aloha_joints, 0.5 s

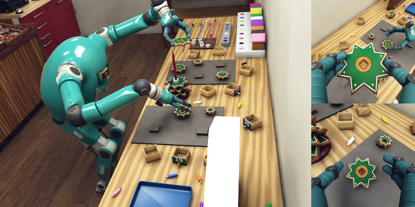R joints 74 79 -28 94 -86 58 -110, 660 -281 73, 56 47 -68, 71 -69 11, 79, tips 0 -49 145, 12 47 146, -12 48 146. L joints 127 45 -49 81 -100 81 -74, 635 -37 285, 52 -48 -71, -74 -67 -9, 75, tips 0 50 145, 12 -39 146, -12 -45 147. Torso joints 349. Base. Camera 920 -1399 866, -27 79 -56, 96 23 -14
[2.225, 0.784, -0.849, 1.410, -1.745, 1.413, -1.288, 0.59, 0.000, 0.050, 0.145, 0.012, -0.039, 0.146, -0.012, -0.045, 0.147, 1.288, 1.386, -0.480, 1.640, -1.505, 1.006, -1.918, 0.63, 0.000, -0.049, 0.145, 0.012, 0.047, 0.146, -0.012, 0.048, 0.146, 0.349, 0.000, 0.000, 0.000]

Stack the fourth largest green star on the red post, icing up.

[2.274, 0.679, -0.888, 1.435, -1.794, 1.416, -1.153, 0.47, 0.000, 0.047, 0.145, 0.012, -0.040, 0.146, -0.012, -0.039, 0.147, 1.288, 1.385, -0.480, 1.641, -1.505, 1.005, -1.918, 0.63, 0.000, -0.049, 0.145, 0.012, 0.048, 0.146, -0.012, 0.048, 0.147, 0.349, 0.000, 0.000, 0.000]
